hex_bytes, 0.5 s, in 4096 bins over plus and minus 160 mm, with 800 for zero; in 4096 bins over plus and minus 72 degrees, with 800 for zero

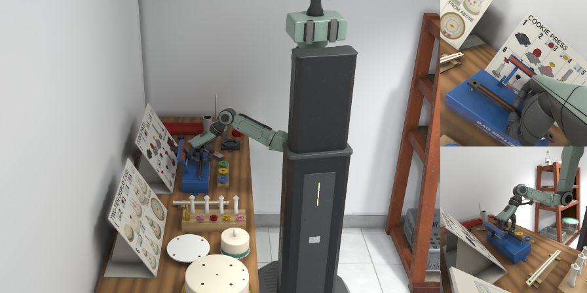R -87 1307 2253, 0 100 0, -100 0 1, 1, tips 23 41 128, 25 71 130, 8 52 80, -14 49 71. Base. Camera 1388, 0 48 88, 100 0 0

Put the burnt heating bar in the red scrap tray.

8037FC743800800800FFF8008008007FC7F07FC8008137E07FF8177DE800800800
